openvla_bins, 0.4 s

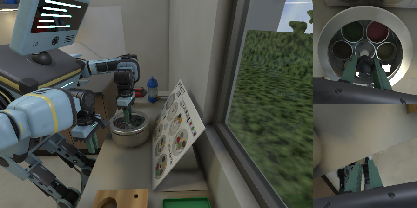R -242 169 609, 2 89 46, -17 46 -87, 15. L -137 67 781, 2 89 46, -18 45 -87, 31. Base. Camera 522, -2 -89 -46

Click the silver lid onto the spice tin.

128 128 128 128 128 128 35 128 133 131 128 128 128 46 128 128 128
